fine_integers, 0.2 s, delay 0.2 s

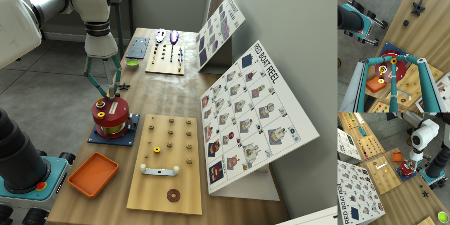R 453 41 111, 0 0 -100, 100 2 0, 14, tips 0 -13 199, 11 6 199, -13 7 200. Base. Camera 662 -470 530, -2 73 -68, 99 8 6
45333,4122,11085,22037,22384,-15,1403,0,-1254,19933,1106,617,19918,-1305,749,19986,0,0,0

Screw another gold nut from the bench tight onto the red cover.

45473,3895,11017,30549,7340,43,0,0,-685,19771,-87,525,19537,-369,-189,19613,-2,-2,0
